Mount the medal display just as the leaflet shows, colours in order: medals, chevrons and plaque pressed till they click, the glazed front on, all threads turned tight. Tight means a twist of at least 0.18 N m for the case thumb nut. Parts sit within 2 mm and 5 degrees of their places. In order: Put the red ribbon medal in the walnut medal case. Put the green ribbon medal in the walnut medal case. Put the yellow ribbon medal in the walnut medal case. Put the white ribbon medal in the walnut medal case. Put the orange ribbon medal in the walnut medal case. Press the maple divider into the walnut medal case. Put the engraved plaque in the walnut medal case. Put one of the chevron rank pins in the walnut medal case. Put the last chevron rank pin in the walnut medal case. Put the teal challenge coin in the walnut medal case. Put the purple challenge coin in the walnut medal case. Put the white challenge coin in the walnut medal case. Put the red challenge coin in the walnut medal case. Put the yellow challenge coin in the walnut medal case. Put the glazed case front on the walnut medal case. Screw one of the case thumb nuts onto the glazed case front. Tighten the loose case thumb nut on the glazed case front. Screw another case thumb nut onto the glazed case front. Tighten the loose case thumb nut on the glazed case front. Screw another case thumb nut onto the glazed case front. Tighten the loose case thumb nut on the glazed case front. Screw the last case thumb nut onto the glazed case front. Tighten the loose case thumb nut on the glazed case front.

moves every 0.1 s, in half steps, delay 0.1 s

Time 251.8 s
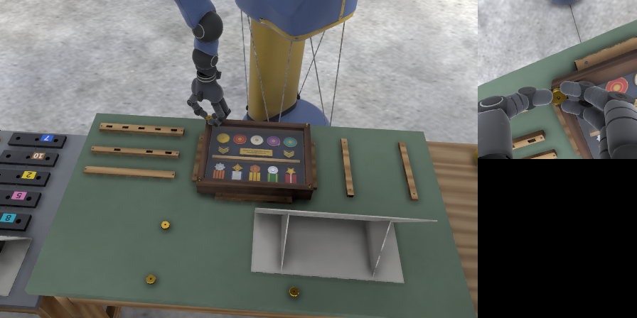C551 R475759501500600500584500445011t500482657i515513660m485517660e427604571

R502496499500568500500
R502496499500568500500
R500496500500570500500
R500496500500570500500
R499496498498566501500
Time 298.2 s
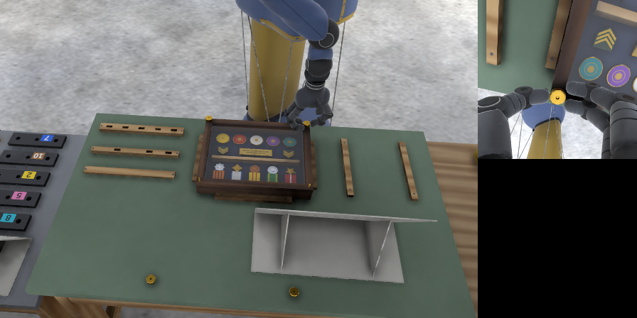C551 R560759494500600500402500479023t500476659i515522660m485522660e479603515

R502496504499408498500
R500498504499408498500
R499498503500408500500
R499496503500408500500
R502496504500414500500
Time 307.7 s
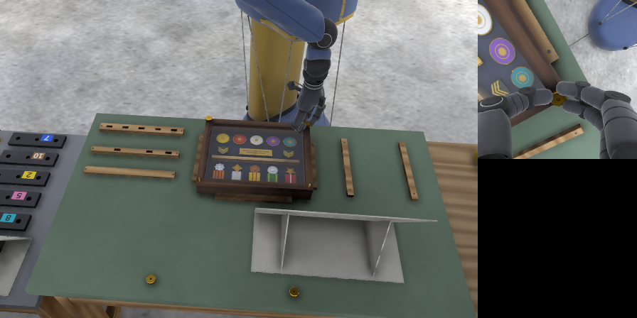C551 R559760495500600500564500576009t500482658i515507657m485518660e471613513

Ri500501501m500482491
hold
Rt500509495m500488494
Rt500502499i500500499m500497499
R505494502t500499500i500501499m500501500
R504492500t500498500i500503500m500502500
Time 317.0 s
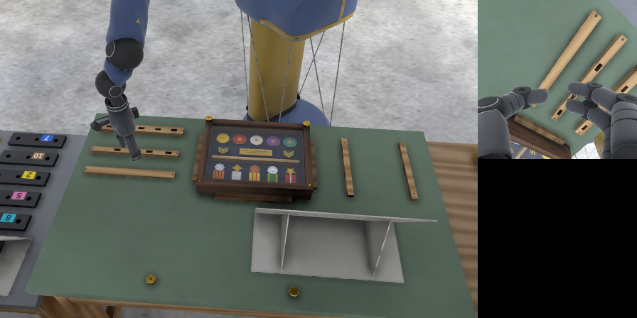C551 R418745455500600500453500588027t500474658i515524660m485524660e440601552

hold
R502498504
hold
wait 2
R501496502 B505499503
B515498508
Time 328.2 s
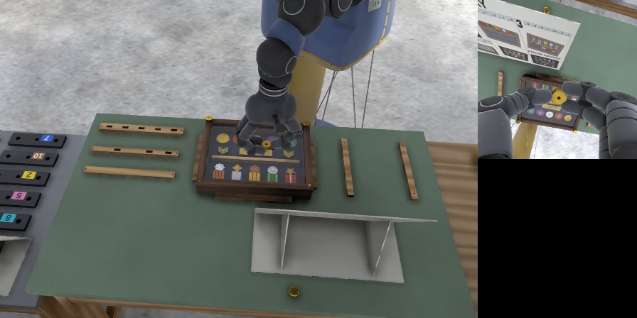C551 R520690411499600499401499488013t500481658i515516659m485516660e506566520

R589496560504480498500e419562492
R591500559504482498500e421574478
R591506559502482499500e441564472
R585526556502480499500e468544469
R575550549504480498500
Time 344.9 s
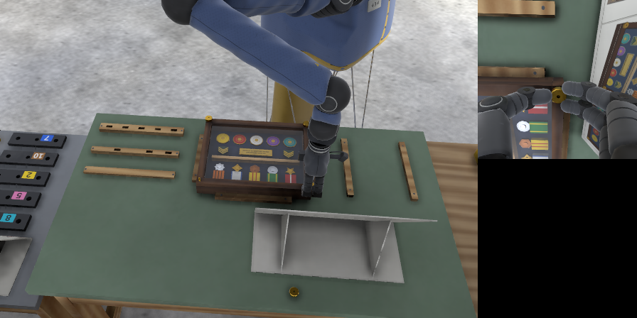C551 R556759431500600500496500400014t500480658i515516660m485517660e469636485

R499498503500406500500i500504500
R499496503500406500500m500503500
R499496503500408500500m500501500e500496500
R499496503500408500500i500501500
R499496503500408500500i500501500
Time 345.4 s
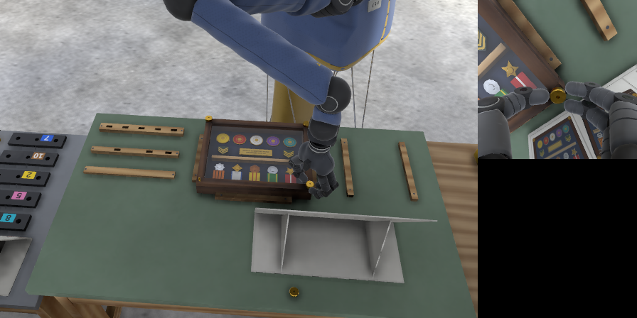C551 R556759431500600500576500434023t500476658i515521660m485522660e471633485

R499496503499408498500m500501500
R500496500499408498500
R498498501500408500500
R499498503500408500500
R501496502497408499500
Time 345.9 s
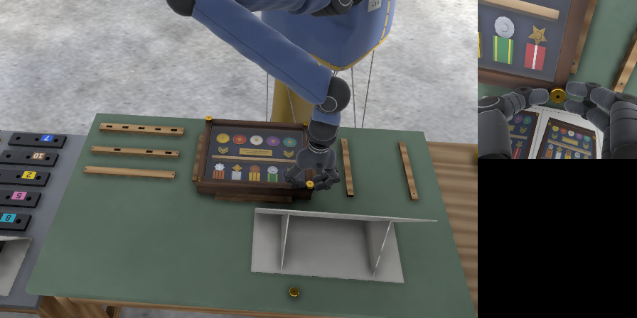C551 R555759430500600500598500518024t500476658i515522660m485523660e472630485

R501496502497408499500
R499496503500408500500
R501496502500408500500
R501498502499408498500
R501498502499408498500
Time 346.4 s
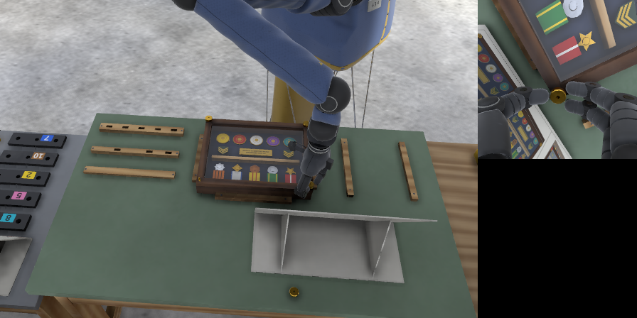C551 R555759430500600500548500588024t500476658i515522660m485523660e474626485

R501496502500408500500
R501496502500408500500e505494497
R501496502499408498500
R501496502497408499500
R502496504497408499500
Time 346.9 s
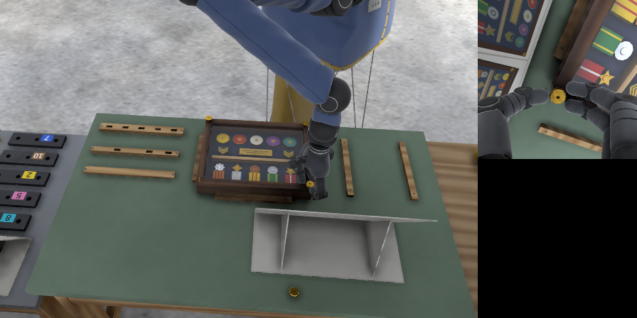C551 R555759430500600500462500592024t500476658i515522660m485523660e476623485

R502498504500408500500
R501498502500408500500
R501498502499406498500
R502496504499408498500
R501496506500408500500
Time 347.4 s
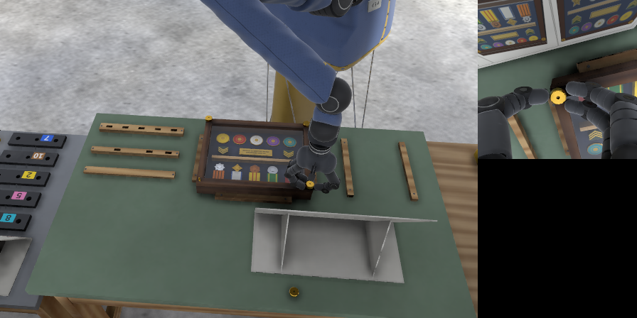C551 R556759430500600500404500528024t500476658i515522660m485523660e479618484

R500496504500408500500
R501496502499408498500
R502496504499408498500
R500496504499408498500
R500498504499414498500
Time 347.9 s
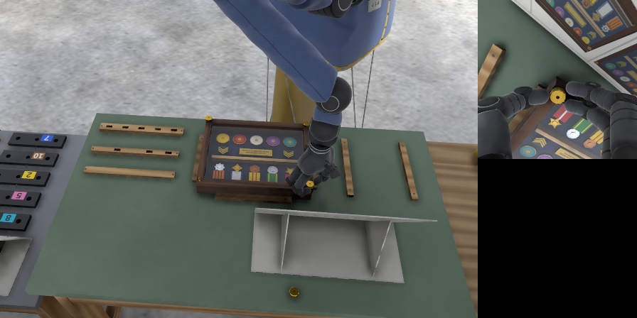C551 R556759430500600500418500443024t500476658i515522660m485523660e482613484

R500498504500448500500
R499496503500482500500
R501496502
hold
hold
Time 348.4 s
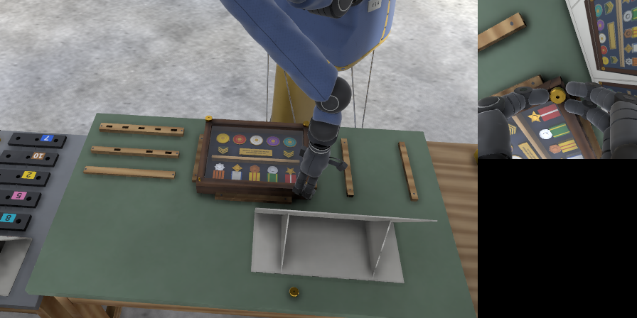C551 R556759430500600500448500414024t500476658i515522660m485523660e484610484

hold
R499496503500502500500t500505500i500495500m500495500
R499496503500504500500
R499496503498506501500t500505500m500495500
R499498503498514501500t500499500i500501500m500501500
R501498502500544500500t500501498i500500499m500499499
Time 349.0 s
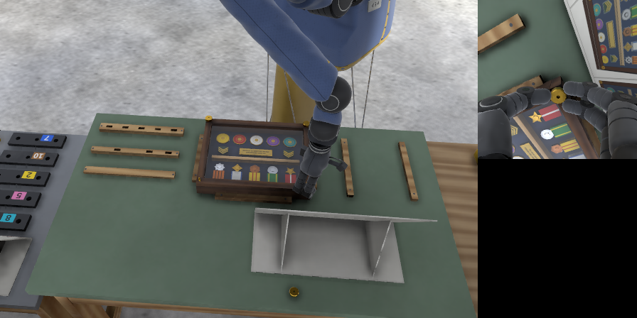C551 R556759430500600500446500416016t500479659i515518660m485519660e484610484

R500498500500576500500t500504497i500498498m500497498
R500496500500590500500t500505497i500496498m500496498
R499496503500592500500i500497499
R500498500500592500500t500505498i500497500m500497499
R498498501501592502500
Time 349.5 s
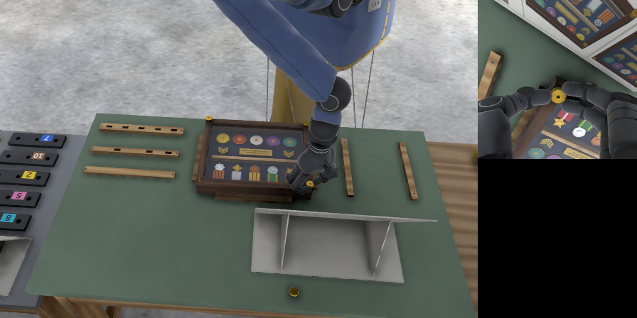C551 R556759430501600500405500468014t500480657i515516658m485517659e481614485

R498496501501592502500t500505498m500496499
R498496501500592500500t500506498i500497499
R499498503500592500500i500496499
R497498504500592500500m500496498
R497498504500592500500
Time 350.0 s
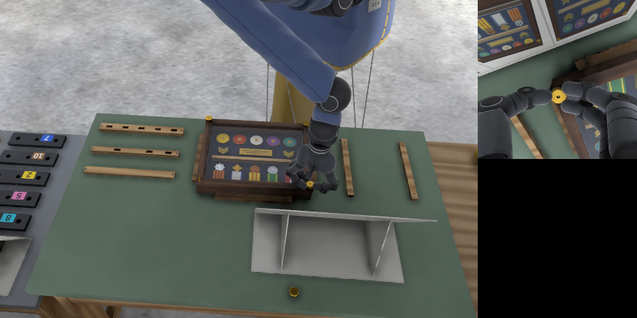C551 R556759430500600500416500554013t500481658i515516659m485517659e478619485

R497496504501592502500
R497496504501592502500
R497498504500592500500
R498498505500592500500
R498496505500592500500
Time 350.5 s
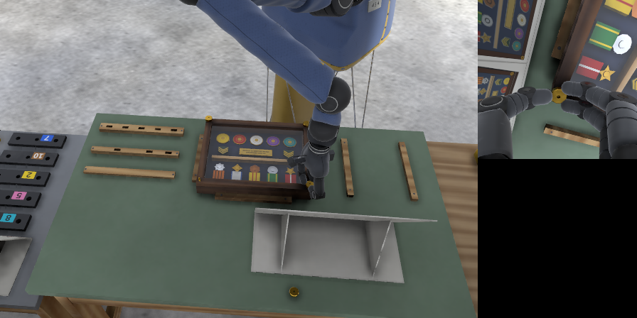C551 R555759430500600500488500599013t500481658i515515659m485517660e475623485

R498496505501592502500
R498496505501592502500
R500496504500592500500e488522499
R501496506500592500500
R501496506500592500500
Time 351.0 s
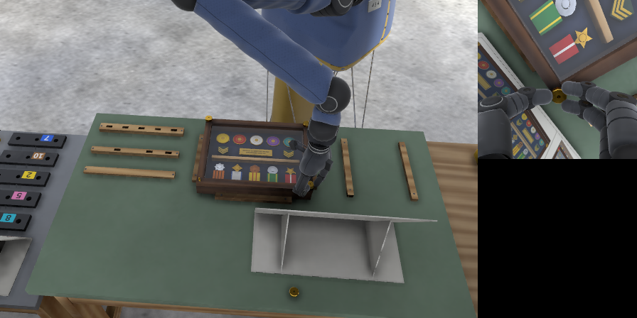C551 R555759430500600500570500571013t500481658i515515660m485517660e473627485

R501496506500592500500
R501496506500592500500
R503496505500592500500
R502496504500592500500
R502496504500592500500
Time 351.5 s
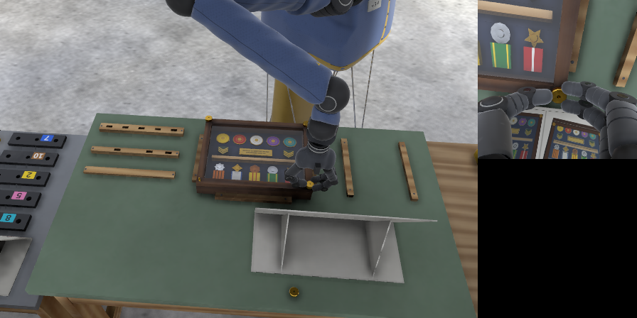C551 R555759430500600500600500491013t500481658i515515660m485517660e471631485

R502496504500592500500
R504496503500592500500
R504496503500592500500t500504499i500496497
R503496501502592499500
R503496501502592499500
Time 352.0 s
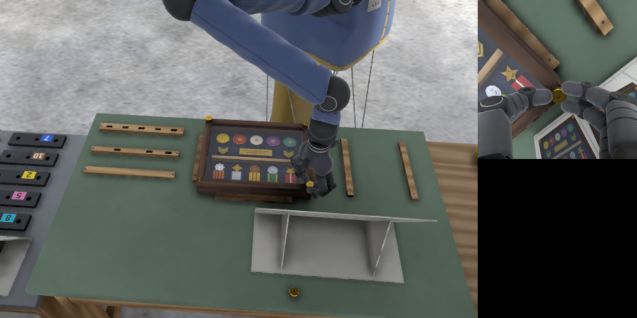C551 R555759431500600499556499417013t500481658i515515660m485517660e470634485

R503496501500592500500
R501496502500586500500
R501496502500554500500
hold
Rm500497499
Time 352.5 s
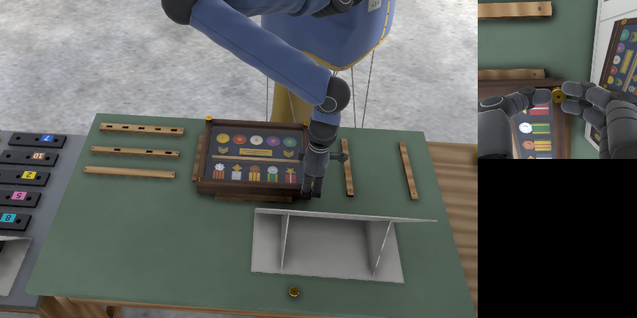C551 R556759431501600500483500402013t500481658i515515660m485517660e469636484

Rm500496498
Rt500504499i500497498m500497499
R501496502500496500500t500501499i500499499m500499499
R501496502500488500500t500499500i500501500m500501500
R501496502500456500500t500498500i500502500m500502500
R499496503498424501500t500497500i500504500m500504500e502500499
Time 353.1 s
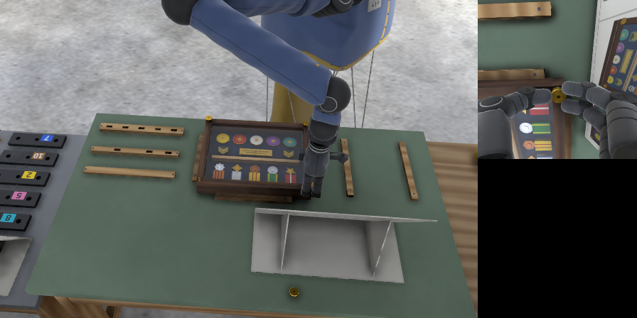C551 R556759431501600500486500401014t500480658i515516660m485517660e469636484

R499498503498410501500t500496500i500504500m500504500
R499498503500408500500
R499496503500408500500
R499496503499408498500i500502500m500501500
R499496503499408498500t500501500
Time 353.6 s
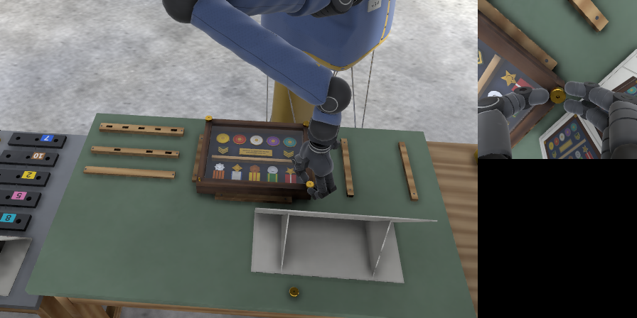C551 R556759431500600500563500422023t500475658i515520660m485522660e470634484

R499496503500408500500t500501500i500502500
R499498503500406500500
R498498501500408500500
R498496501500408500500
R501496502499408498500
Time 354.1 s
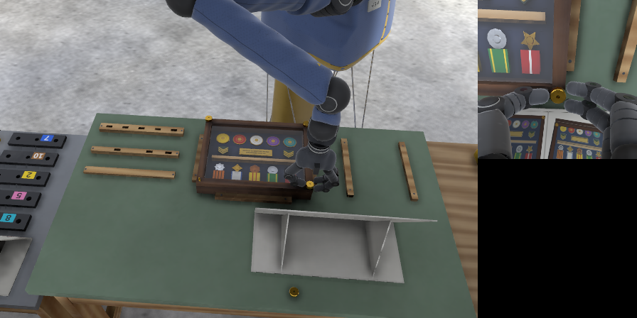C551 R555759430500600500600500500024t500476658i515522660m485522660e472631485

R501496502497408499500
R499496503497408499500
R499496503500408500500e504496498
R501498502500408500500
R503498501500408500500
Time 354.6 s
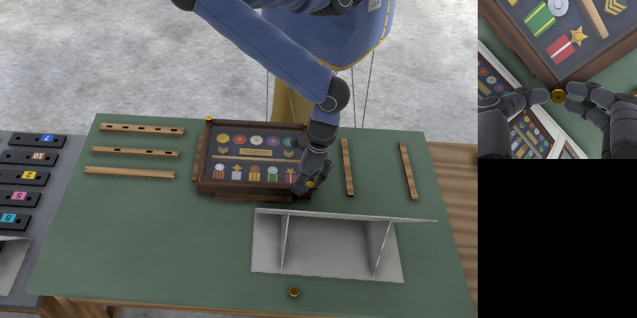C551 R555759430500600500563500578024t500476658i515523660m485522660e473627485

R501496502499408498500
R501496502499408498500
R501496502498408501500
R501498502498408501500
R501498502499408498500
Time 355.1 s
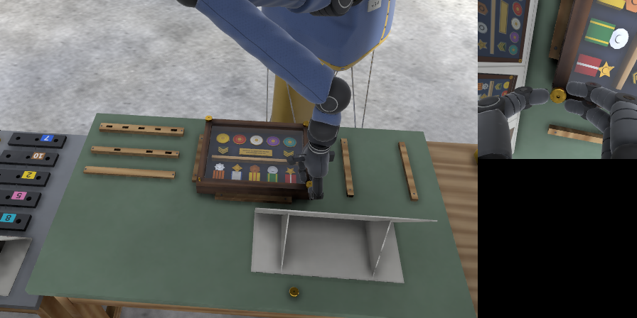C551 R555759430500600500479500598024t500476658i515523660m485522660e475624484

R502496504499408498500
R502496504500406500500
R502496504500408500500
R502496504499408498500
R502496504499408498500
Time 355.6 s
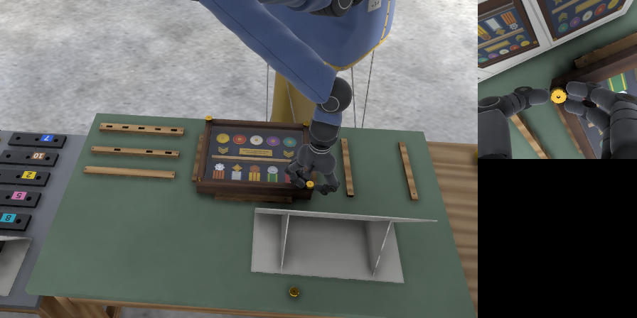C551 R556759430500600500411500545024t500476658i515523660m485522660e478619484

R500498504500408500500
R500498504500408500500
R501496502499408498500
R500496504499408498500
R500496504499408498500
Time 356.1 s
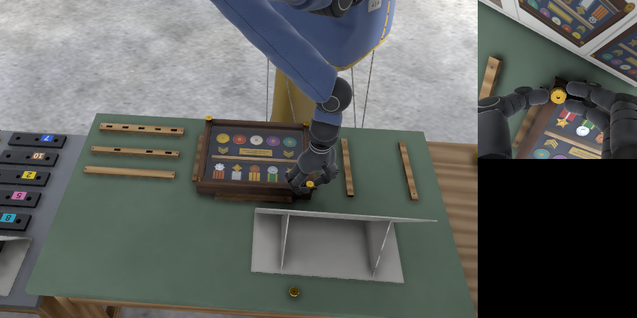C551 R556759430500600500409500459024t500476658i515523660m485522660e481614484

R502496504499414498500
R499498503500446500500
hold
hold
hold
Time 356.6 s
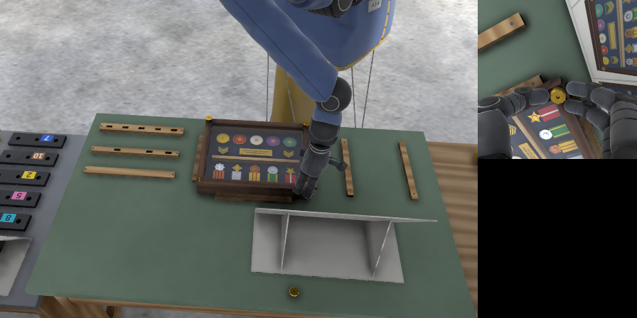C551 R556759430500600500448500414024t500476658i515523660m485522660e484610484

R500496504500502500500t500504500i500496500m500496500
R502496504500504500500t500505500i500495500m500495500
R502496504500506500500t500505500m500495500
R501496502498512501500t500499500i500501500m500501500
R500496500498544501500t500501499i500500499m500499499
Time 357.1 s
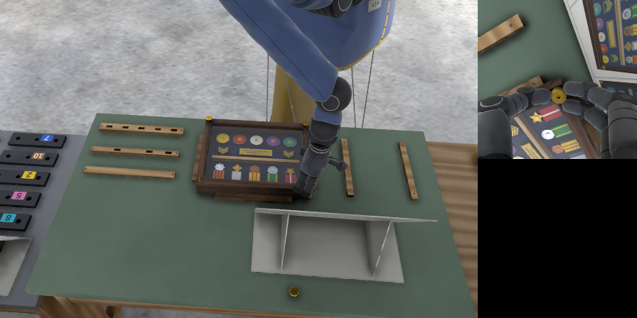C551 R556759431500600500445500417017t500479659i515518660m485519660e484611484

R500498500500576500500t500503497i500498499m500497498
R499498503500590500500t500505497i500496499m500495498
R499498503500592500500i500497499
R500496500500592500500t500505498i500497499m500496499
R500496500500592500500t500505498i500497499
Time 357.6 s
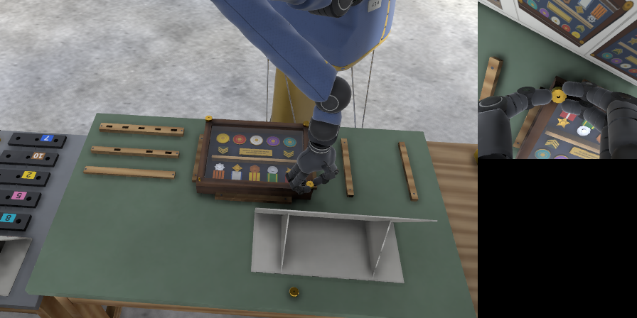C551 R556759430501600500403501476014t500480658i515517659m485517659e481614485

R498498501501592502500
R498498501501592502500t500505498i500497499m500495498
R498498501500592500500t500506498
R498498501500592500500
R496498502500594500500
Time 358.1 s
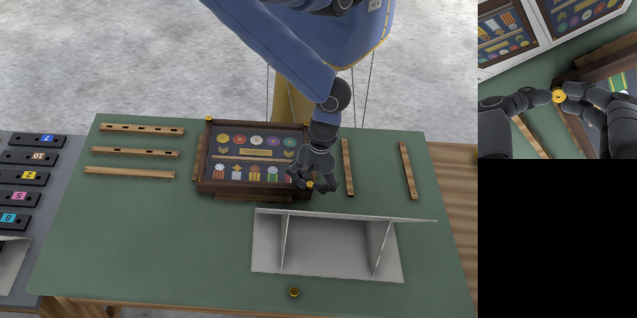C551 R556759430501600500420501561013t500481658i515516659m485517660e478619485

R497498504501592502500
R497498504501592502500
R497498504500592500500e487524500
R497498504500592500500
R498498505500592500500
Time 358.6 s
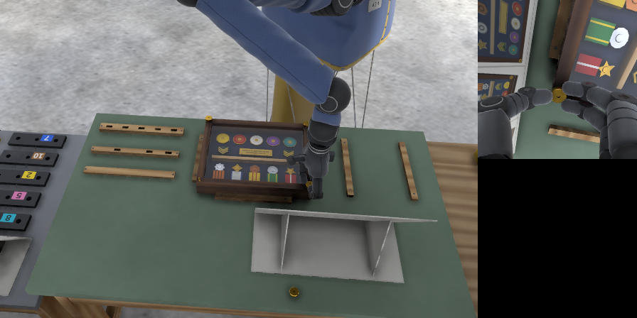C551 R555759430501600500497500600013t500481658i515516659m485517660e475624485

R498498505501592502500
R498498505501592502500
R500496504500592500500
R501496506500592500500
R501498506500592500500
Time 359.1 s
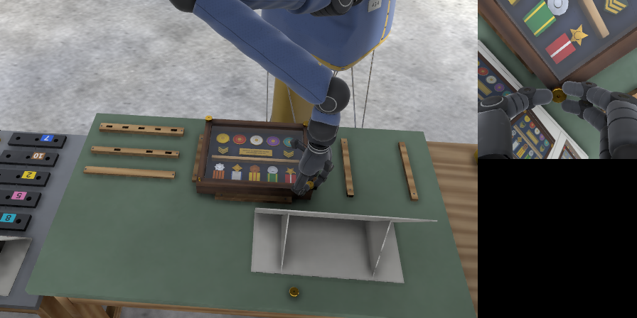C551 R555759430501600500576500565013t500481658i515517659m485517660e473628485

R501498506501592502500
R501496506501592502500
R503498505500592500500
R503498505500592500500
R503496505500592500500
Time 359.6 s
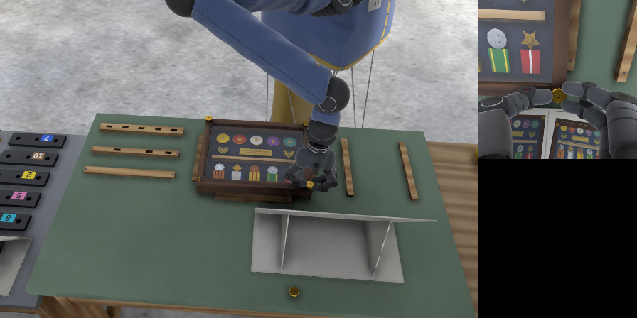C551 R555759430501600500598499482013t500481658i515516659m485517660e471631485

R502496504500592500500
R504498503500592500500
R504498503501592502500
R504496503501592502500
R504496503500592500500
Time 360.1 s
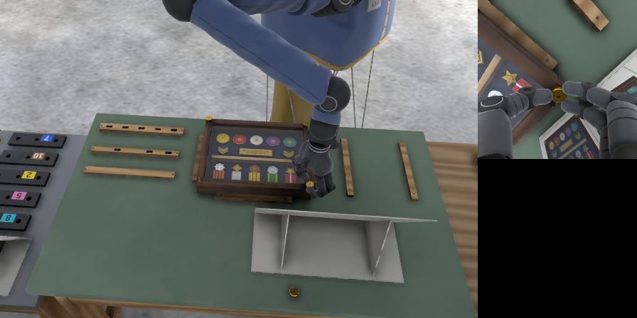C551 R555759431500600500548500412013t500481658i515516659m485517660e470634485

R503496501500592500500
R503496501500586500500e495518498
R503496501500554500500
hold
hold
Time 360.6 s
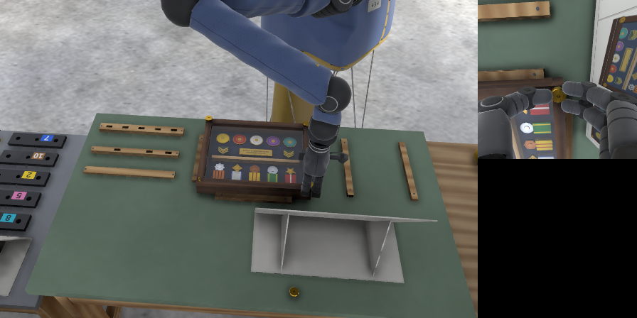C551 R556759431500600500482500402013t500481658i515516659m485517660e469637484

hold
R503496501500496500500t500503499i500498500m500497499
R503496501500488500500t500499500i500499500m500499500
R503498501499456498500t500498500i500502500m500502500
R501498502499422498500t500497500i500503500m500503500
R499496503500408500500t500497500i500505500m500505500
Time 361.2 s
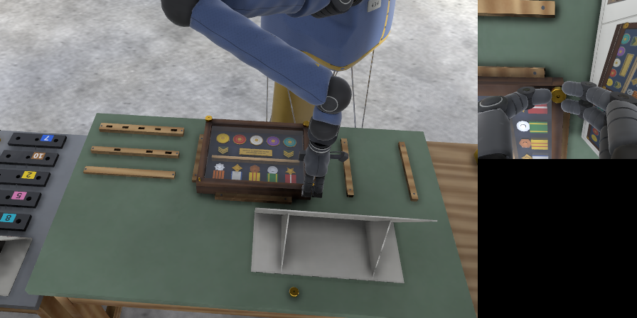C551 R556759430500600500497500400015t500479659i515516660m485517660e469637484

R499496503500406500500
R499498503500406500500t500498500
R499496503500408500500
R499496503499408498500i500501500
R499496503499408498500
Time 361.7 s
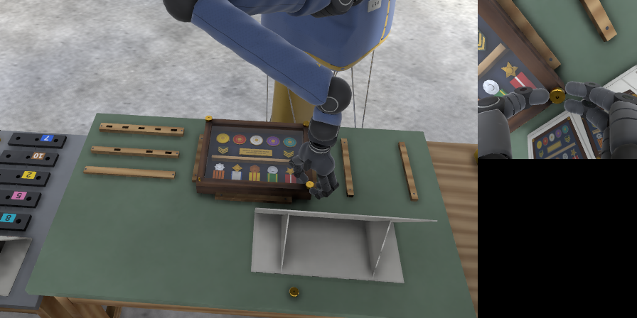C551 R556759431500600500576500435023t500476659i515521660m485522660e471633484

R499496503498408501500i500501500
R498498501498408501500t500501500e502496499
R498498501500408500500
R501496502500408500500
R501496502499408498500
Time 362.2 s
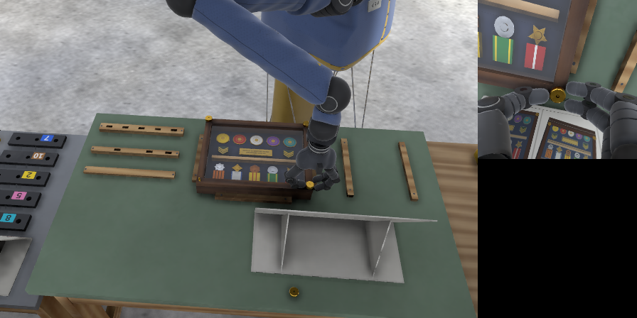C551 R555759430500600500598500518024t500476659i515522660m485522660e472631485

R501496502499408498500
R499496503500408500500
R501498502500408500500
R500498500499408498500
R501498502499408498500
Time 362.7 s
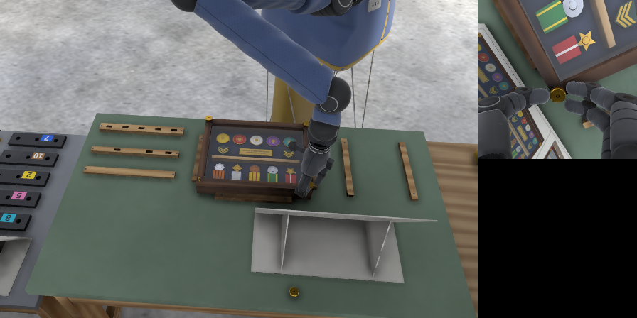C551 R555759430500600500548500588023t500476659i515522660m485522660e474627484

R501496502497408499500
R501496502498408501500
R502496504500408500500
R502496504499408498500
R501496502499408498500
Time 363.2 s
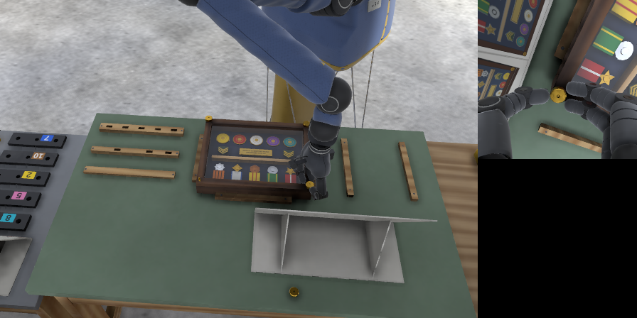C551 R556759430500600500462500592023t500476659i515522660m485522660e476623484

R501496502500408500500e504496495
R504496503500408500500
R502498504499406498500
R500498504499408498500
R500496504497408499500
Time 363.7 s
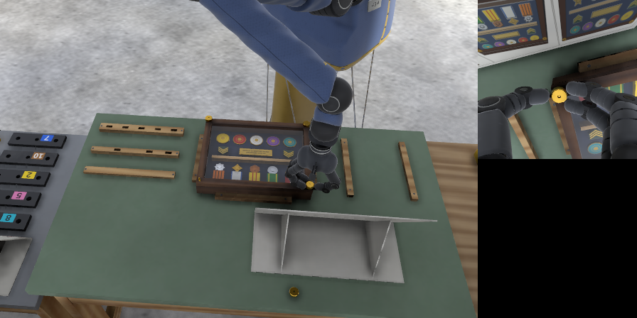C551 R556759430500600500404500528023t500476659i515522660m485522660e478619484

R502496504499408498500
R500498504500408500500
R499498503500408500500
R500496504499408498500
R500496504499414498500
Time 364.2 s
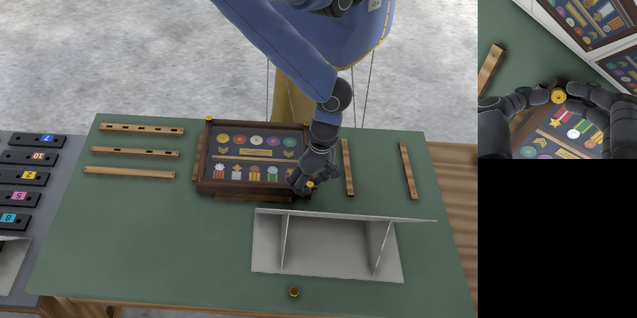C551 R556759430500600500418500443023t500476659i515522660m485522660e482614484

R500496504500446500500
hold
hold
hold
R501496502499502498500t500505500i500495500m500495500
